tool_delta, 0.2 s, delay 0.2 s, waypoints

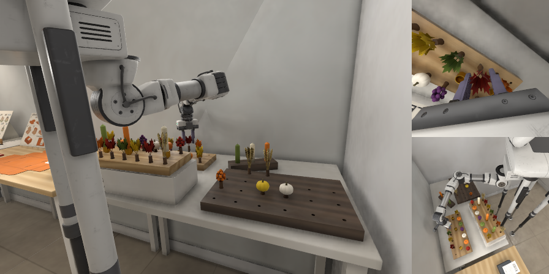R -109 282 1099, 0 100 0, 93 0 37, 39. Base. Camera 382, -1 23 97, 100 5 0

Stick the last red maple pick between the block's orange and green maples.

R500500511500501500494 B499500500
